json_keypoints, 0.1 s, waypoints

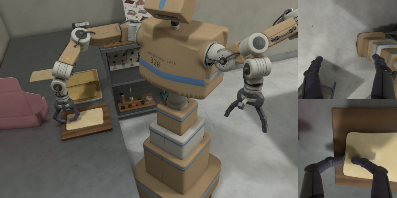R 519 -315 24, 6 -4 -100, -81 58 -7, 19, tips 0 -18 130, 0 17 131. L 213 459 216, 0 0 -100, 0 -100 0, 126, tips 0 75 146, 0 -74 147. Base. Camera 990 687 904, -59 -54 -60, -64 77 -6
{"right": {"points": [512.2, -309.3, 143.8, 535.0, -325.8, 25.6, 503.6, -303.5, 22.7], "thumb": [0.0, -18.3, 129.9], "index": [0.0, 16.9, 130.6]}, "left": {"points": [213.0, 458.8, 335.7, 212.6, 385.5, 215.8, 212.7, 531.6, 215.6], "thumb": [0.0, 74.6, 146.0], "index": [0.0, -74.1, 146.5]}, "base": [0.0, 0.0, 0.000]}

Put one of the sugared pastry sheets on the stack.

{"right": {"points": [517.7, -313.1, 143.5, 549.7, -335.2, 28.1, 516.4, -311.6, 21.7], "thumb": [0.0, -19.2, 129.7], "index": [0.0, 18.5, 130.7]}, "left": {"points": [212.8, 458.6, 335.8, 212.6, 385.5, 215.9, 212.6, 531.6, 215.8]}, "base": [0.5, 0.6, 0.000]}
